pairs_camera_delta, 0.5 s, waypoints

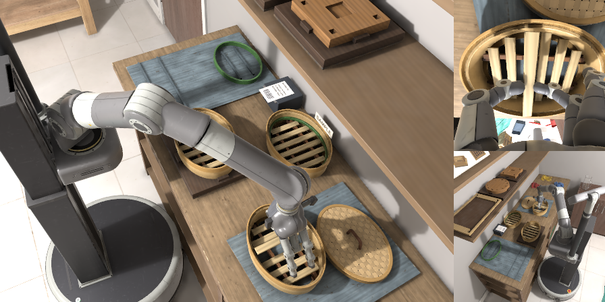R 167 262 1355, 2 63 77, 46 68 -57, 14, tips 0 -20 157, 30 108 169, 0 17 160, -30 108 170. Base. Camera 2134, 0 -61 -79

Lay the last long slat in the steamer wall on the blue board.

position x=+0 y=+7 z=+11 rotation rx=+0.0 ry=-0.1 rz=-0.1 grip=-14 thumb thumb_x=+0 thumb_y=+1 thumb_z=+0 middle middle_x=+0 middle_y=-4 middle_z=-2 ring ring_x=+0 ring_y=+0 ring_z=-1 | base forward=+0 left=+0 turn_left=+0.0
